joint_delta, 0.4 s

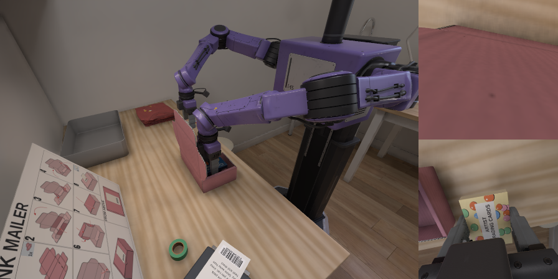R joints 116 51 51 103 -55 -81 63, 511 -261 109, 2 0 -100, 7 -100 0, 63. L joints 100 9 62 79 -52 -79 92, 517 2 55, 0 1 -100, 9 -100 -1, 57. Torso joints 741. Base. Camera 707 511 550, -29 -77 -57, -92 38 -5

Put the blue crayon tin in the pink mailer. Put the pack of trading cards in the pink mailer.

R500500500499501499499490 L458486482472464538483490 B500500500
